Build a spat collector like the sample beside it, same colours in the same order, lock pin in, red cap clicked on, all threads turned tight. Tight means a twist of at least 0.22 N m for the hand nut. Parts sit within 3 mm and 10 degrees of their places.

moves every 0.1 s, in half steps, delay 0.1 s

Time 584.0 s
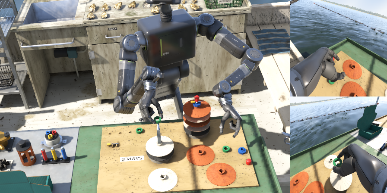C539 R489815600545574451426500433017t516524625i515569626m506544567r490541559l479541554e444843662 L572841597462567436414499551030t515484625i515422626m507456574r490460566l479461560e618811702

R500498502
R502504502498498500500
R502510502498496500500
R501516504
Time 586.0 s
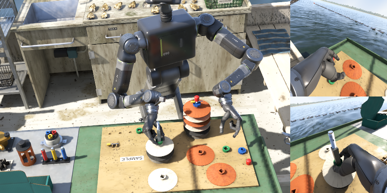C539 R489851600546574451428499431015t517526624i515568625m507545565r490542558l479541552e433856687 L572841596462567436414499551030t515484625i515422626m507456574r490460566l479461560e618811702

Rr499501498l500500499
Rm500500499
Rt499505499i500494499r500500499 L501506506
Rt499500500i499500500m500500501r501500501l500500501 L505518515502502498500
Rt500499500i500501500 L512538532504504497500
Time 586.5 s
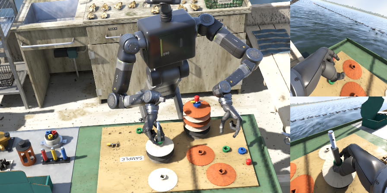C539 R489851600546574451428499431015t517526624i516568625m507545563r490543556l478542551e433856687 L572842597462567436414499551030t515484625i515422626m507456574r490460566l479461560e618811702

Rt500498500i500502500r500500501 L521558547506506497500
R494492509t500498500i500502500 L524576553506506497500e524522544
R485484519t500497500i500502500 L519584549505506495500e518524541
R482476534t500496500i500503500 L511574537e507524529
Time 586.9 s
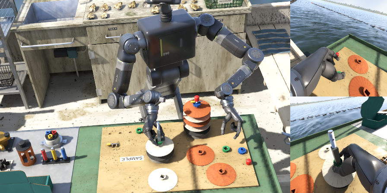C539 R489851601546574451428500431019t517524625i515571626m507545564r490543557l478542552e433856687 L576853604461570440416500554030t515484625i515422626m507456574r490460566l479461560e622815709

R487474551500498500500 L504558522504504497500
R511474561500496500500t499498500m500499504r500498503l501498502 L500536510
R544480563500496498500m500499507r500498504l500499503e522510510
R574488547498494498500t498499500m500499507r500499503l501498505e546512496 L500504502
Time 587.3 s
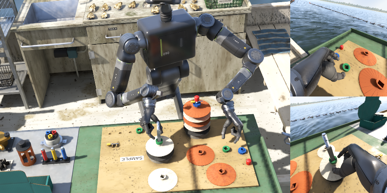C539 R487847609547574452429499430024t517521625i515574626m507544565r490542558l478541552e431856690 L577865609461572443417500556030t515484625i515422626m507456574r490460566l479461560e622819713

R591494520498492498500m500500506r500500502e560510483 L502498500
R597500486497488496500r500500502l501499504e568506469
R596504456497488496500l500500502e566498459
R588510437499486496500m500500501r500500502l500500502e557492455
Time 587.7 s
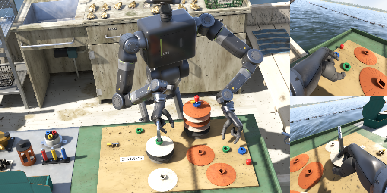C539 R504846614550573453432499426024t515520625i515574626m507543573r490541562l479539557e442858687 L577866610461572443417500556030t515484625i515422626m507456574r490460566l479461560e622819713

R582510424499484496500r500500502e548484452
R574514417497482494500e538480452
R569516414497480494500r500500502
R567518412497478494500
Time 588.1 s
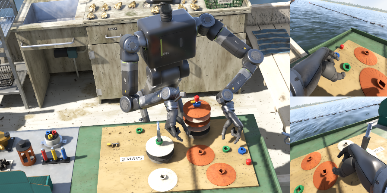C539 R521848600557571458440500420024t515520625i515574626m507543574r490541564l479539559e452855678 L577866609461572443417500556030t515484625i515422626m507456574r490460566l479461560e622819713

R563518411497478494500
R563524411497476494500r500500501e525464447
R563530411497474494500e512450433
R560534418495472493500e515448436
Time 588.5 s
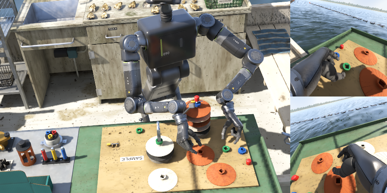C539 R536853583565568466453501411024t515520625i515574626m507543574r490541565l479539559e459849668 L577866609461572443417500556030t515484625i515422626m507456574r490460566l479461560e622819713

R558538426495474493500e527452450
R549536446497476494500e534464465
R536528465497482494500e528472475
R519516480499490496500e516482485
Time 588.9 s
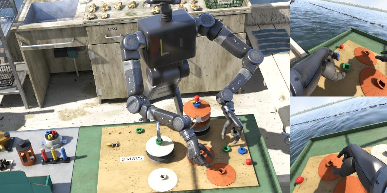C539 R549860569572565477470500404024t515520625i515574626m507543574r490541566l479539559e464840658 L577866609461572443417500556030t515484625i515422626m507456574r490460566l479461560e622819713

R507506493500496498500e507492495
hold
hold
hold
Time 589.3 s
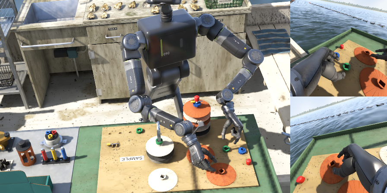C539 R551863566574564481475500403024t515520625i515574626m507543574r490541566l479539559e466838656 L577866609461572443417500556030t515484625i515422626m507456574r490460566l479461560e622819713

R509508496
R523518490500498498500
R532526488
R530526488
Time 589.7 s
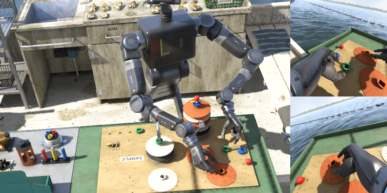C539 R553864565575564481475500403024t515520625i515574626m507543574r490541566l479539559e469837656 L577866609461572443417500556030t515484625i515422626m507456574r490460566l479461560e622819713

R523524492
R515520495
hold
hold
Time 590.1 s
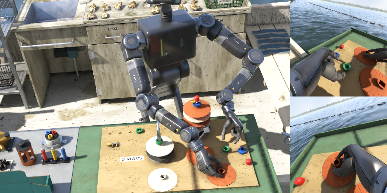C539 R559870563575564481476500403024t515520625i515574626m507543574r490541566l479539559e476834655 L577866609461572443417500556030t515484625i515422626m507456574r490460566l479461560e622819713

hold
R498500502
Rt499503500i499497500
Rt499505500i499495500
Ri500494500
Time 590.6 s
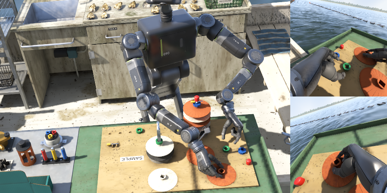C539 R559870563575563481476500403024t516520625i515574626m507543574r490541566l479539559e477834655 L577866609461572443417500556030t515484625i515422626m507456574r490460566l479461560e622819713

Rt499506500i500493500
Rt499505500i500493500
Rt499506499i500493499
Rt499501499i500491499
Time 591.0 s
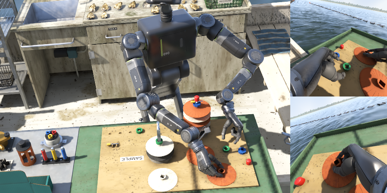C539 R559870563575563481476500403018t516524625i515569626m507543574r490541566l479539559e477834655 L577866610461572443417500556030t515484625i515422626m507456574r490460566l479461560e622819713

Ri500491499
Rt499506499i500493499
Rt500514497i501491497m500500498r500500498l500500498
Rt501521495i502487495m500500497r500500497
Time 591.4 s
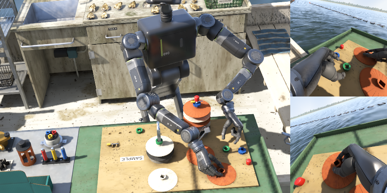C539 R559870563575563481476499403017t516522625i515564626m507543574r490541566l479539559e477834655 L577866609461572443417500556030t515484625i515422626m507456574r490460566l479461560e622819713

Ri502486495l501500497
R496500503t501518496m500500497r500500497
R496490503t501516496i502485495m500500497r499500497l501501498
R494474503m500500497l501501498
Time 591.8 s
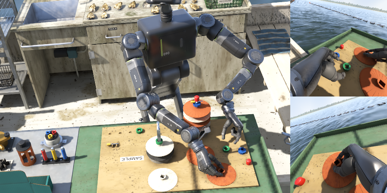C539 R559870563575563481476499403014t516525624i515565626m507544571r491541563l479539557e477834655 L577866609461572443417500556030t515484625i515422626m507456574r490460566l479461560e622819713

R483448507500504500500t501514497i502487496m500500497r500500497l500500498
R468426512500508500500t501509498i502491498m500500497l500500498
R451412519500512500500t501508499i501492499m500500497r500501497l500500498e449514501
R442404525500514500500t501510498i501491498l500501498e445510500
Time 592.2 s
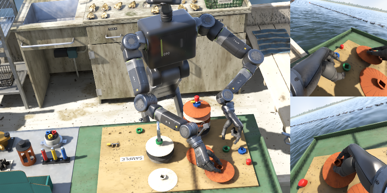C539 R556862564574564479473500404014t515525624i515565626m507544567r490540560l479540554e472836655 L577866609461572443417500556030t515484625i515422626m507456574r490460566l479461560e622819713

R434402528500516500500t501511498i501489497m500501498
R434402530500518500500t501512497i502487496m500501498r500501498l500501499
R433402533500518498500t501514497i502486496l500501499
R433406533500518498500t501516496i502485495r500501499
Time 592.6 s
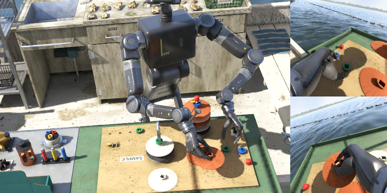C539 R544843569571564471462500407015t515525625i515566626m507544564r490542557l478541552e462838656 L577866609461572443417500556030t515484625i515422626m507456574r490460566l479461560e622819713

R427410536500520500500t502516496e466494494
R426412540502520500500i503484495r499501499e468490492
R421416543500522500500e468490492
R417424548500522500500e471492495
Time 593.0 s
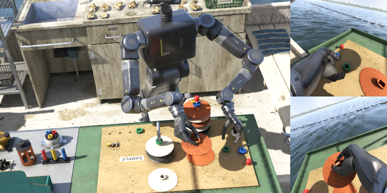C539 R529825575567563462450500413015t515525625i515565625m507545563r490542556l478542551e455838655 L577866609461572443417500556030t515484625i515422626m507456574r490460566l479461560e622819713

R414436553500524500500e469496498
R411446557500524500500e466498502
R408462562502524500500e461504509
R404474565502524500500e458508516
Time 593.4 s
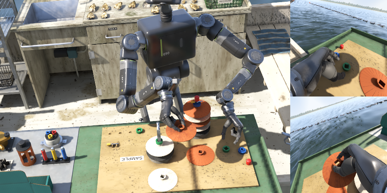C539 R512813585560563451437500422015t515525625i516565626m507545563r489543556l478542551e449837655 L577866609461572443417500556030t515484625i515422626m507456574r490460566l479461560e622819713

R408494564500522502500e454514525
R420506560500520502500e453518529
R440512548500516500500e462514527
R459510532500512500500
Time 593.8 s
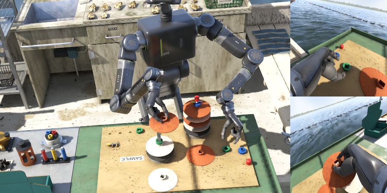C539 R494811597552564443426500433015t515525625i516565626m507545563r489543556l478542551e439840660 L577866609461572443417500556030t515484625i515422626m507456574r490460566l479461560e622819713

R479506516
Rt502512497i501489497m500501499
Rt502508498i500493498
Rm500500501r500500501
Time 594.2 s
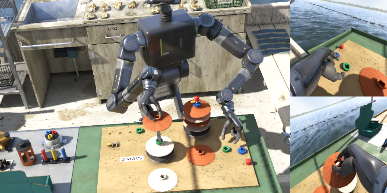C539 R488812601549563440423500437015t516525624i516565626m507545563r489543556l478542551e436841663 L577866609461572443417500556030t515484625i515422626m507456574r490460566l479461560e622819713

Rl501500501
R501502504500500498500m500499502 L495502497
R500514502499500496500 L489512484
R500522502 L485520472
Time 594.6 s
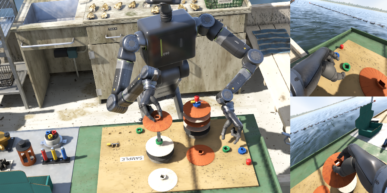C539 R488812601549563440423501437015t517526624i515566626m507545564r490543557l478542552e436841663 L577866609461572443417500556030t515484625i515422626m507456574r490460566l479461560e622819712

R500524500500500498500 L482524467
R500530502 L483524473
R500544502 L487522482
R499550504t500508499i501491498r500499501l500499501 L492516491
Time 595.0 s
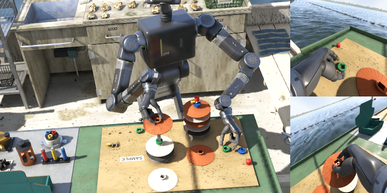C539 R488818600550562440423502437015t517526624i515566626m507544564r490543557l479542552e434844667 L573871603461572443417500556030t515484625i515422626m507456574r490460566l479461560e616822708

R499542504
R501534504e482508524 L500502502500498498500
R500530502 Li500501500
R500538500
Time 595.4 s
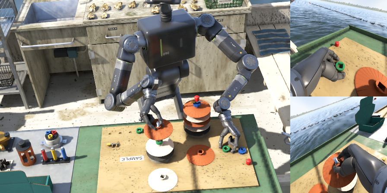C539 R488827601550562440423502437015t516525625i515566626m507544564r490542558l478541553e431848673 L572873602461572442417500556030t516484625i515422626m507456574r490460566l479461560e614824707

R500558502 L500502502500500500500
R500568502 Lt498499500
R500568502e481514540 Lt498499499
R500556502e483508530
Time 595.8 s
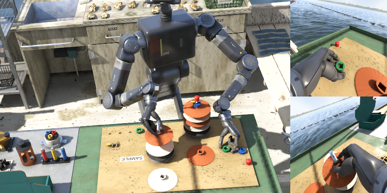C539 R488838601550563440423502437015t516525625i515566626m507544564r490542558l478541553e428850680 L573873602461572442417500556030t516485625i515422626m507456574r490460566l479461560e614824707

R500538502t500508498 Lt497499499
R500522502 Li499500499
Lt497499500
hold
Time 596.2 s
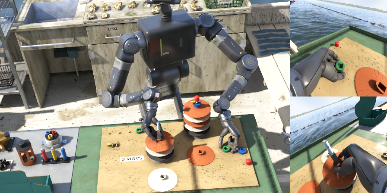C539 R488846601550562440423502437015t516525625i515566626m507544564r490542558l478541553e425852685 L572873601462572442417501556030t516484624i515422626m507456574r490460566l479461560e614824707

Rt501510498i502490498l501500499
Rt501511497i502488497r500501499l500501499
Rt500509498i501491498m500500499 Lt498498500i500502500
Rt500503499i500497499m500500499l500500501 Lt499496501i500505501
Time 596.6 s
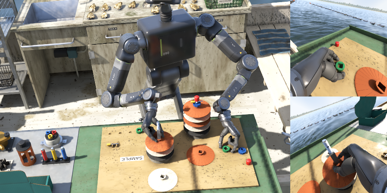C539 R488847601550562440423502437015t516525625i515566626m507544564r490542558l478541552e425852685 L572873602461572442417500556029t516484624i515422625m507456574r490460566l479461560e614824707

Rt500499500i500501500m500500501r500499501
Rt500498500i500502500m500500501l500499501 Lt499495500i500504500
Rt500498500i500502500 Lt499495500i500506500
Rt500498500i499503500 Lt499494500i500506500
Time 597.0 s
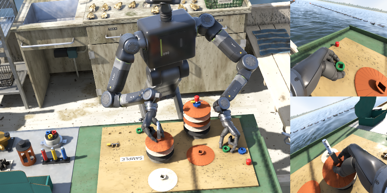C539 R488847601550562440423502437017t516524624i515567626m507544565r490542558l478541553e425852685 L572873602461572442417500556025t516481625i515426626m507456574r490460566l479461560e614824707

Rt500495500i499507500m500500501r500500501l501500501 Li500505500
Ri499508500m500499505r500500502l501499502 Lt499494500i500507500
Ri500508500m499499507l501499504 L500502502t499494499i500507499
Rt499500500i500505499m499500506r500500502l501499504 Lt499496499i500504499
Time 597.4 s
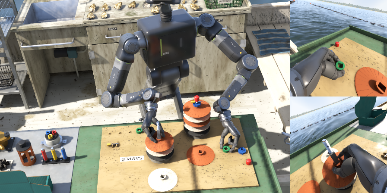C539 R488847601550563440423502437024t516520624i515573626m507544566r490541559l478540554e425852685 L573873602462572442417501556018t516477625i515430626m507456574r490460566l479461560e614824707

Ri500502499m500500505r500500502l501499504 Lt499494498i501506498
Ri500498500m500500503r500500502l500500502 Lt499490498i501510498m500500498r500500497l500500498
R499496504r500500502l500500502 L500500502t500486497i502513497m500500497l501500497
R492490514i500497501r500500502 L500488502r500500497
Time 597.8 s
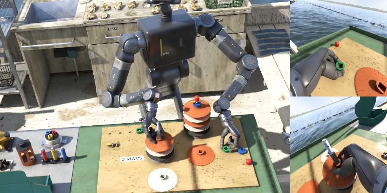C539 R488847601550563440423502437026t515519624i515577625m506543573r490541562l479539558e425852685 L573873601462572442417501556016t516476625i515432625m507456573r490460566l479461559e614824707

R480482522i500498500r500500502 L498472502m500500497r500500497l501499497e509482496
R462474525500496500500r500500502 L494444501500504500500t500489497i501511497m500500497r500500497e517468493
R446472516500490500500 L486426501500510500500t500493498i500507498m500500497r500500497l500500498e519462492
R439476487500480502500r500499501 L471410499500514500500t500494499i500506499m500500497r500500497l500500498e516456487
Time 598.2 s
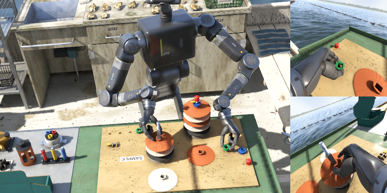C539 R485844604551563441423502436024t515520624i515574625m506543574r490541564l478539560e421851687 L572868601461572443417500556016t516475625i515432626m507456570r490460562l479460555e616821706

R436482451500472502500r500499501 L455402500500518500500m500500497r500499498l500499498e511452482
R448494418500466502500 L441400499500518500500m500500498l500499499e503452473
R465506399500464502500 L433404498500518500500r499498500e494456469
R486520391500464502500 L420408498500518500500e483458462
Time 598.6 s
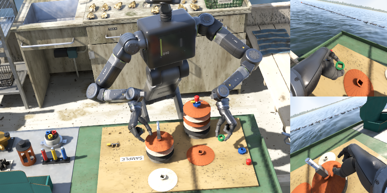C539 R473841596559564451435501424024t515520624i515574625m506543574r490540566l478539560e405839687 L564850601455572447424501565016t516475625i515432626m507456566r491460559l479460553e618812703

R501530394500466502500 L416414497500518500500e474460458
R516546401498466502500 L410420498500518502500e465464456
R526558412498468502500 L406428499500518502500e459466455
R537564426498470502500 L400430500500518500500t501494499m500500501e450466452
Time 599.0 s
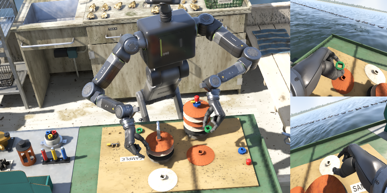C539 R473848575569565467456501410024t515520624i515574625m506543574r490540566l479539560e404831676 L547833601449572453432500574016t516475625i515432626m507456566r490459559l479460553e613804694

R540564444500474502500 L396440501500516500500e444466451
R534552465500480502500 L393448504500516500500
R525536481498486502500 L389452504498516500500
R515518493 L387460503498518500500e425478459
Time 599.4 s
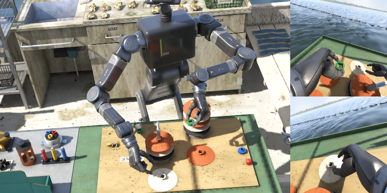C539 R479860563573565480473501404024t515520624i515574625m506543574r490540566l479539560e412830666 L526821600444572460442500581016t516475625i515432626m507456567r490459559l479460553e603797685

L387468503500516500500e422480464
L391478502500516500500e421484468
L397488505500516502500e426480473
L423498502498512502500e448466481
